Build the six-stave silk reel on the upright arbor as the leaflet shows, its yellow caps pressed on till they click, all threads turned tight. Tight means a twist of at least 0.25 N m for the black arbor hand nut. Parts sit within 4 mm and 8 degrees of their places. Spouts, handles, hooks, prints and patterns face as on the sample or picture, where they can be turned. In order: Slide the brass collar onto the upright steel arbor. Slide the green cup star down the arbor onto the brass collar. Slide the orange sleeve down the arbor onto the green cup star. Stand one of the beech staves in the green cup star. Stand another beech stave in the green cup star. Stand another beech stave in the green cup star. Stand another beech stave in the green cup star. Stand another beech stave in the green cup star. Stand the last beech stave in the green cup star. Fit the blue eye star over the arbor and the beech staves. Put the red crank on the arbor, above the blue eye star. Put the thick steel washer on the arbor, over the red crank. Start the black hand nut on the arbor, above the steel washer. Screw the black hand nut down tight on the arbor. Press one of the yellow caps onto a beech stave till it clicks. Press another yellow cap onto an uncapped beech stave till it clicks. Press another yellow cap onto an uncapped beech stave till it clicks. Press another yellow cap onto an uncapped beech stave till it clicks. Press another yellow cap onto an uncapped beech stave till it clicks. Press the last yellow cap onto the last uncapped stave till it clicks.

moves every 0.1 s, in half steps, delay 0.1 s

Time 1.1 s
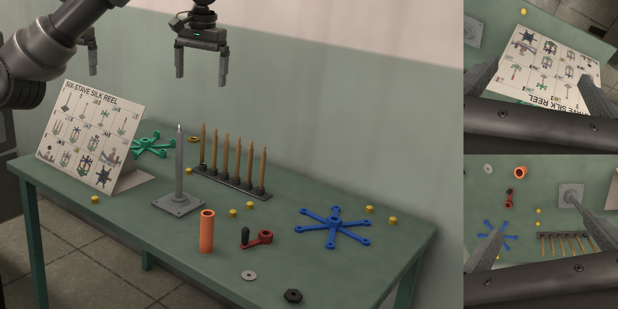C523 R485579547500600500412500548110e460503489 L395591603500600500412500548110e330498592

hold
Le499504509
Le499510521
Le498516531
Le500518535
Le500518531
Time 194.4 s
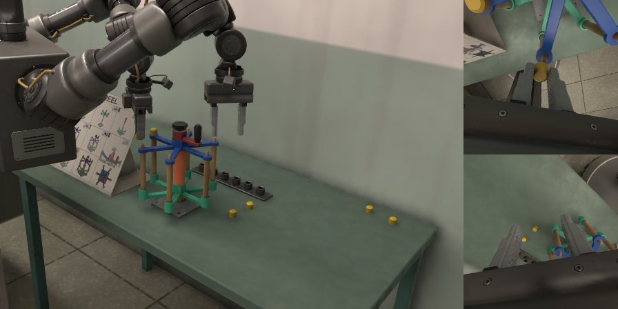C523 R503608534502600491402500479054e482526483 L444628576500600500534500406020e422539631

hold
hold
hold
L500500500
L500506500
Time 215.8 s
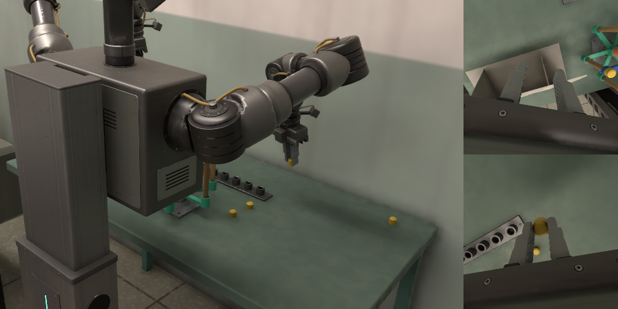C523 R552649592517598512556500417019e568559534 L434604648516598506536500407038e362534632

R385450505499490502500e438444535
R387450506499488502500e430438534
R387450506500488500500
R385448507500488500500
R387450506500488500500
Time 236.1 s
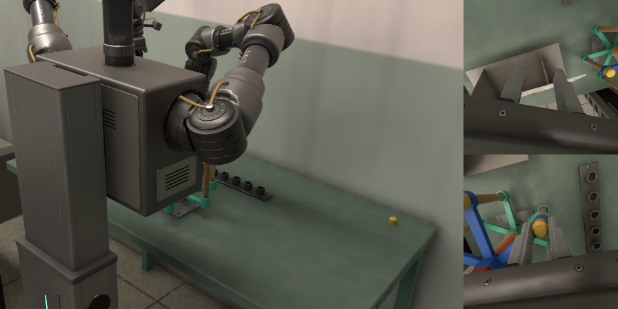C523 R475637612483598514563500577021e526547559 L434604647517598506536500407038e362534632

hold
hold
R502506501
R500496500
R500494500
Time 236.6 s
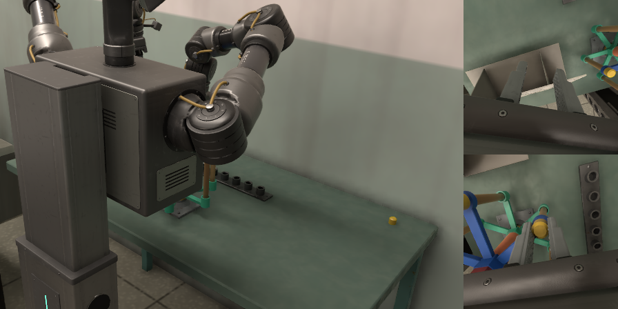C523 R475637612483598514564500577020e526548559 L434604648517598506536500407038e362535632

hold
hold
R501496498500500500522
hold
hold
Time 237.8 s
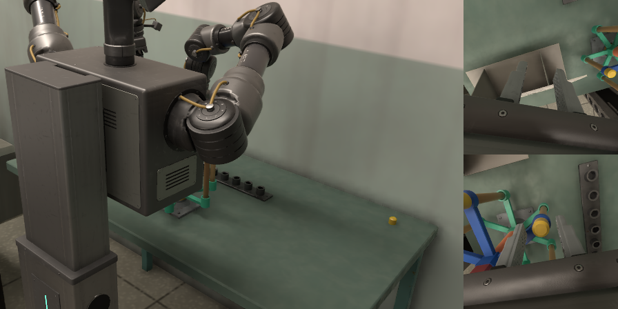C523 R475635612484598513564500577042e526546558 L434604648516598506536500407038e362534632

R578448473500520500500
R603476468500528500500
R614502467500532500500
R619524467500534500500e586508452
R618530469498534499500
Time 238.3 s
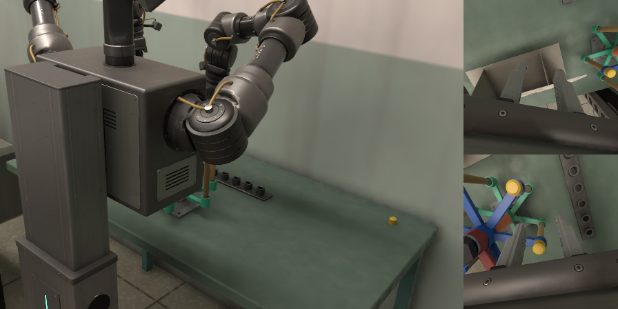C523 R493626606486598516575500566042e540540548 L435604648517598506536500407038e362535632

R618530469498534499500
R616530468500534500500
R619530467500534500500
R618530469500534500500
R620530469500536500500
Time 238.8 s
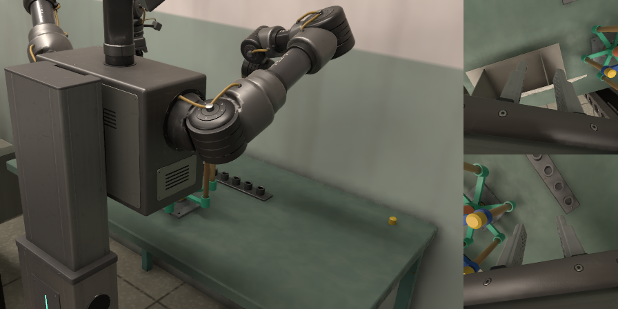C523 R521633598491598519591500542042e559544536 L434604648517598506536500407038e362534632

R616532468500536500500e554522445
R616530468500534500500e547520447
R616530468500534500500
R619530467500534500500
R619532467499536497500
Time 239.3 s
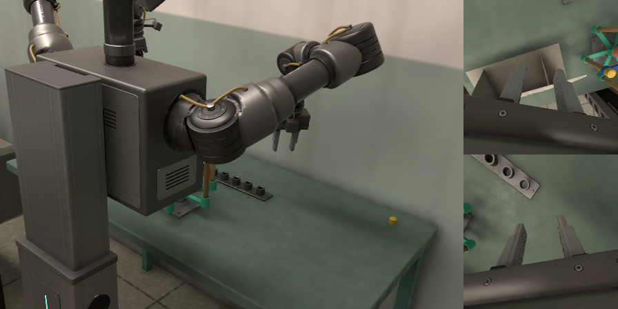C523 R550640591496598521599501513042e573550522 L434604648517598506536500407038e362534632

R619530467499536497500
R618530469501534498500
R619530467500534500500
R619530467500534500500e521524467
R617530466500534500500
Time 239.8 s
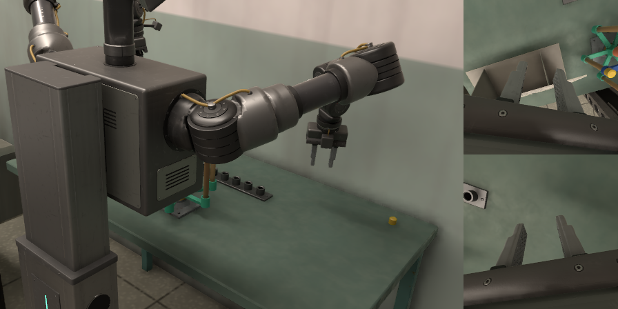C523 R579648583503598521599500484042e581558511 L434604648517598506536500407038e362534632

R619530467501536498500
R616530468501536498500
R618532469501534498500
R615536470500532500500e508544501
R614542469500534500500e506556513
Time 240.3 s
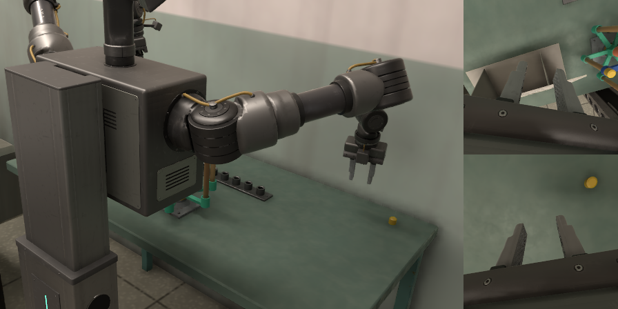C523 R607655575509598519590500456042e585565506 L435604648517598506536500407038e362535632

R603556476500530500500
R589568484499524497500
R559570496499516497500
R533558503
R512536507
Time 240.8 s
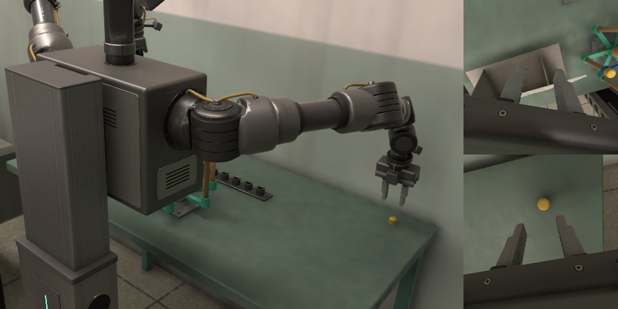C523 R630669569512598516578500437042e584580513 L435604648516598506536500407038e362534632

hold
hold
hold
hold
R501518504
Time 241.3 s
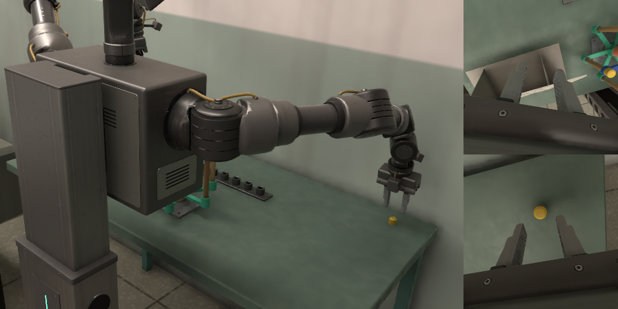C523 R632674570513598516577500437042e583584516 L435604648516598506536500407038e362534632

R504538508
R505552508
R507548509
R506540507
R502530505
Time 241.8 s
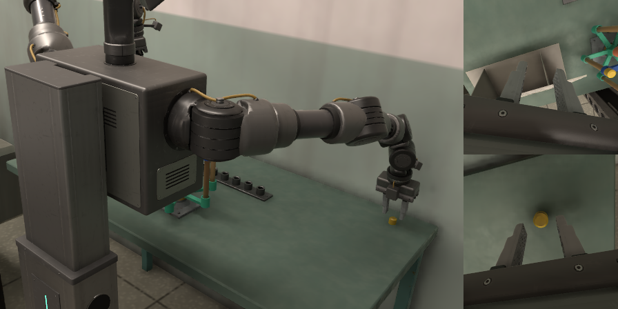C523 R633682572513598515577500437042e580591521 L435604648516598506536500407038e362534632

R501516503
hold
hold
hold
R500500500502500501460
R500500500502500501460
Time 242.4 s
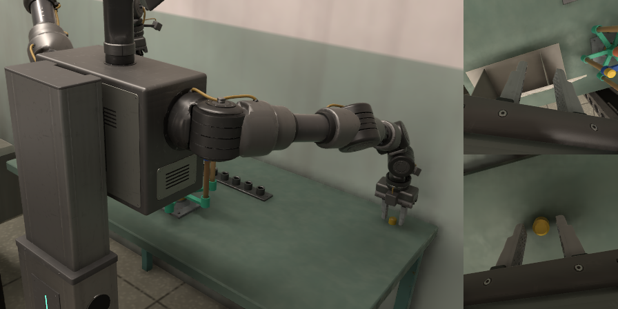C523 R633686572513598516577500437042e578595523 L435604648516598506536500407038e362534632

R500500500500500500462
hold
hold
hold
R496488499
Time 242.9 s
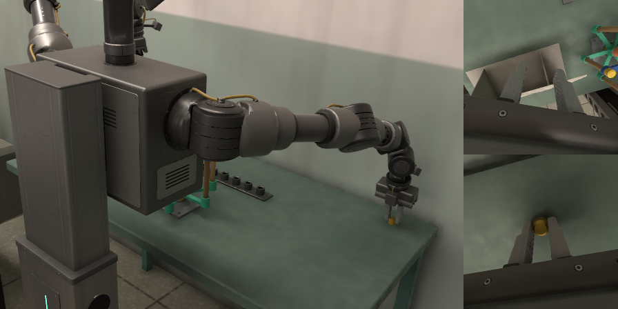C523 R633686572513598516577500437020e578595523 L434604648516598506536500407038e362534632

R490466498500498500500
R472446496500494500500
R443436494500486500500e541434430
R415436493500478500500
R400438493502472501500
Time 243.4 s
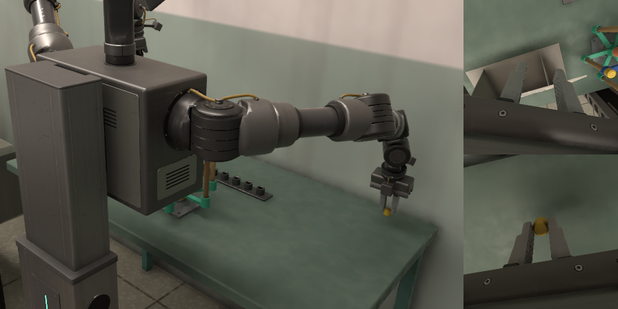C523 R626676572513598517581500441020e583586515 L435604648516598506536500407038e362534632

R395442491499470502500
R390446492499470502500
R390448492499470502500
R388450491499470502500
R388450491499470502500
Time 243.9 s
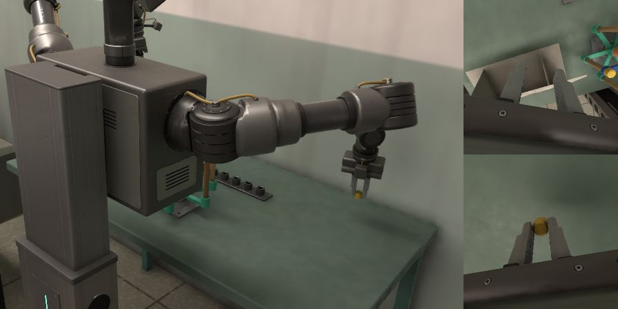C523 R601662570509598520593499463020e588574500 L435604648516598506536500407038e362534632

R388452491499470502500
R388452491499470502500e494462498
R386454492497470501500e491460507
R386456490497470501500e488460515
R385458490497470501500
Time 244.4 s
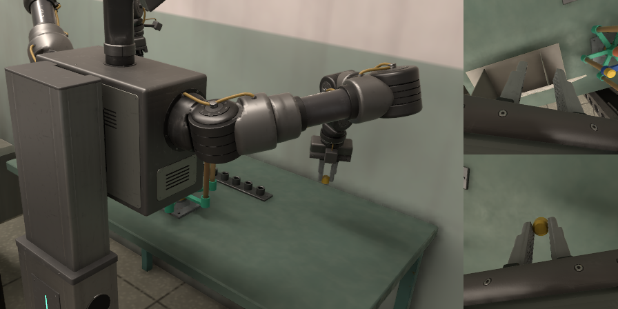C523 R574650568504598521599499487020e588565497 L435604648516598506536500407038e362534632

R384458492499470502500
R384462492499468502500
R384462492499468502500
R382464491497468501500
R382464491497468501500e466456553
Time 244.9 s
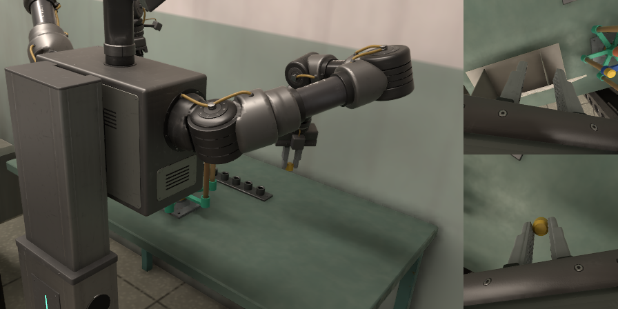C523 R546641566498598521599499513020e584556503 L435604648516598506536500407038e362534632

R382466491499468502500e460456556
R383468489499468502500e455456558
R383470489499468502500
R382472491499468502500
R382474491499470502500e430450564
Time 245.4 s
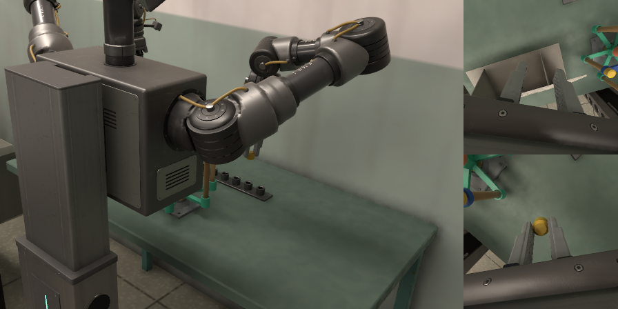C523 R518633563492598520592499538020e574546517 L435604648516598506536500407038e362534632

R382474491500468500500e421446565
R381474488500468500500e417452563
R379476488499468502500e417466563
R380480490499468502500e412470561
R382484491499468502500
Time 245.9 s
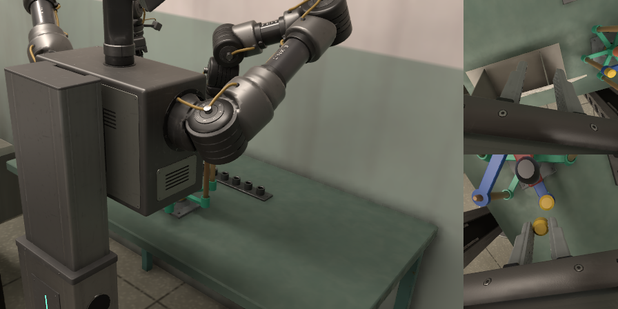C523 R489627561488598517579500561020e555535533 L434604648516598506536500407038e362534632

R386488490500468500500
R403502490500474500500
R433520492500482500500
R465524498499490502500
R487516500
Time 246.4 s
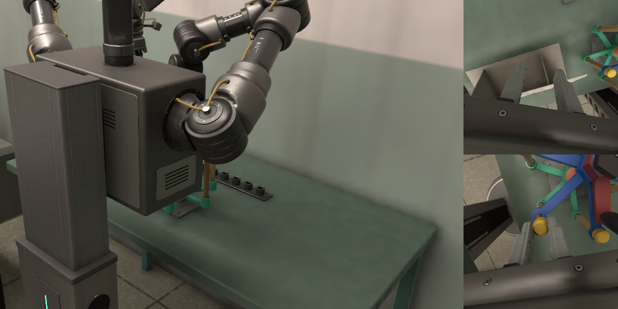C523 R466627559485598513564499577020e534532546 L434604648517598506536500407038e362534632

hold
hold
R501500498
R501502498
R502510501
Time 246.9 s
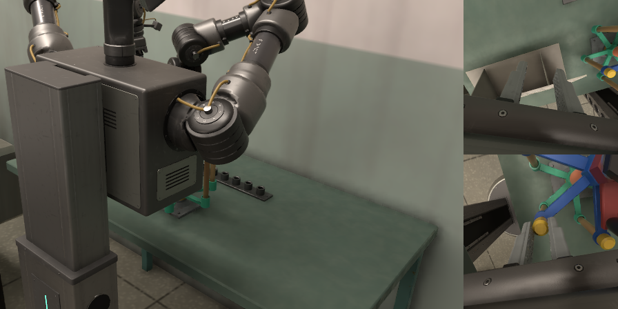C523 R466628559484598513563500577020e533534548 L434604648516598506536500407038e362534632

R502520501
R501526498
R499528497
R500528500
R500528500
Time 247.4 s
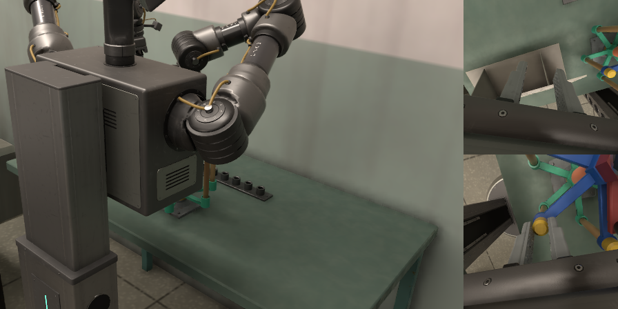C523 R466634559484598513564500577020e532537551 L434604648516598506536500407038e362534632

R500528500
R503536499
R503534499
hold
hold
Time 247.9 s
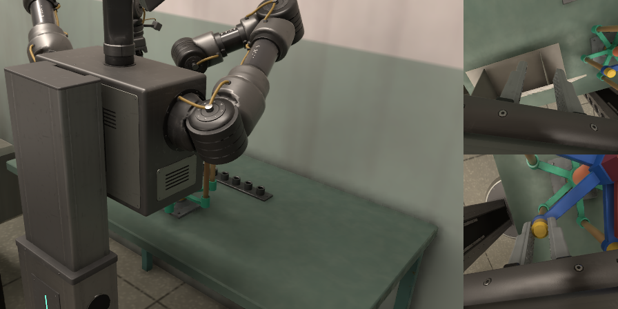C523 R466637559483598514564500577020e532541553 L434604648516598506536500407038e362534632

hold
R500506500e494498500
R500498500
R500496500
hold
R501496498
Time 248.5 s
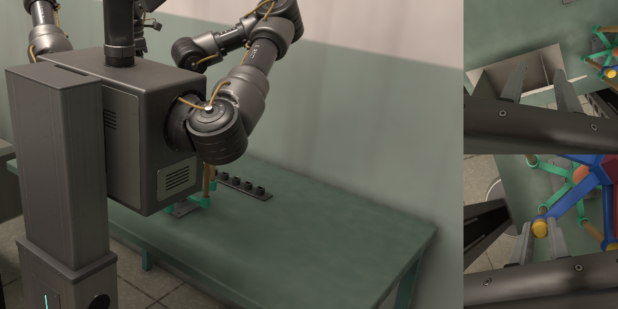C523 R466637559484598513564500577020e531540553 L435604648516598506536500407038e362535632

hold
hold
R501496498500500500518
hold
hold
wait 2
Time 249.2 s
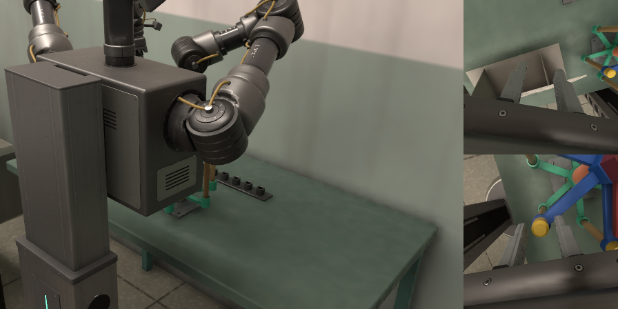C523 R466636559484598513564500577038e531539552 L434604648516598506536500407038e362534632

hold
R504488499
R512466496
R539452499
R575456504
R605466511
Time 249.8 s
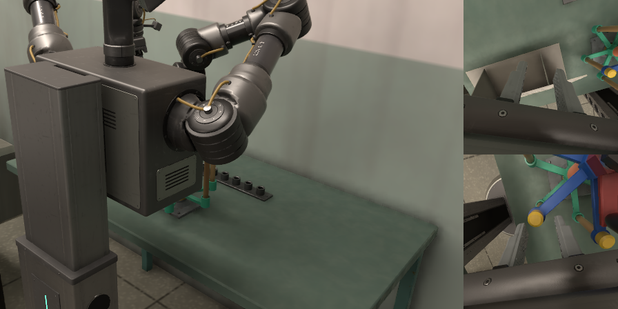C523 R470630559484598513564500577038e535536548 L434604648517598506536500407038e362535632

R619474513
R620476516e601504411
R618474515
R616472515
R616474515
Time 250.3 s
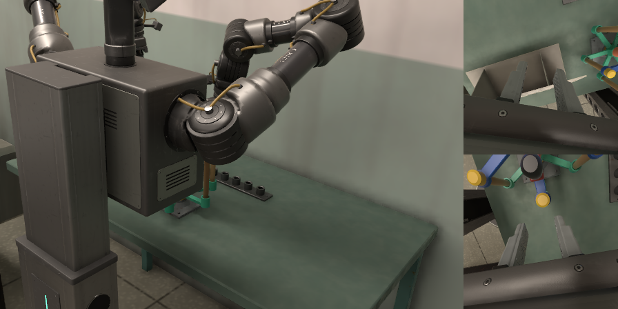C523 R498623562483598513563500577038e560536528 L435604648517598506536500407038e362535632

R618476515
R618480515
R598494512
R569512510
R537522505
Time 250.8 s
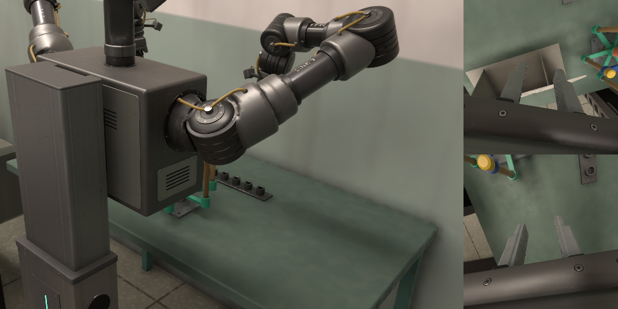C523 R525619565483598513564501577038e574540509 L435604648516598506536500407038e362535632

R514516503
hold
hold
hold
hold
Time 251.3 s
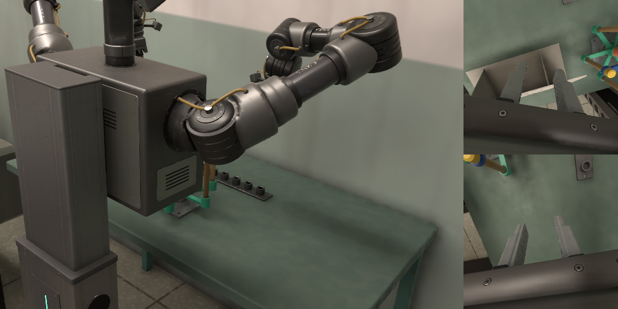C523 R528622566484598513564500577038e576542508 L434604648516598506536500407038e362535632

hold
hold
hold
hold
hold
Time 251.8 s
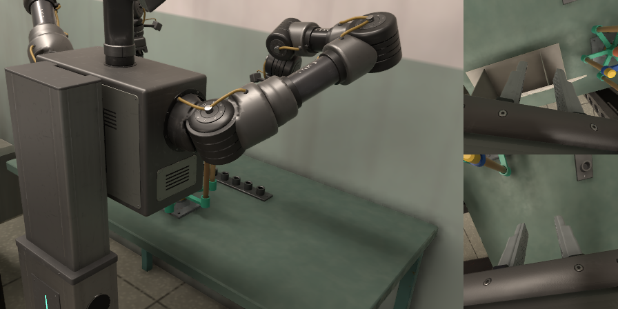C523 R528622566484598513564500577038e576542508 L435604648516598506536500407038e362535632

hold
hold
hold
hold
hold
